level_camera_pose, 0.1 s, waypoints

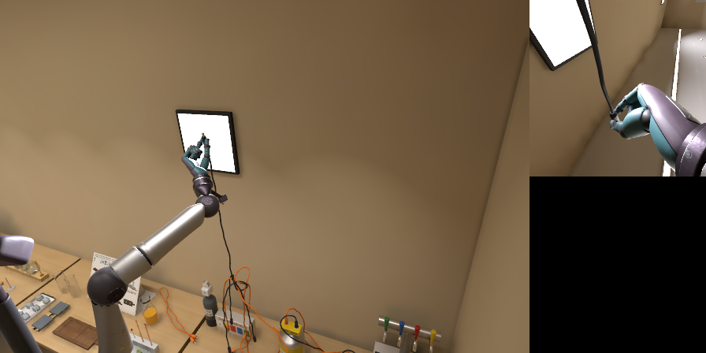R -241 378 1079, 35 -77 53, -83 1 56, 2, tips 14 36 124, 16 59 126, 7 45 63, -10 44 55, -22 42 50. Base. Camera 2353, -3 44 90, 100 8 0
R440594520535423553417501556002t500500500i500500500m500500500r500500500l500500500 B500500500

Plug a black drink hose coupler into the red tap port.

R440592519535423553417501556000t505531485i506469485
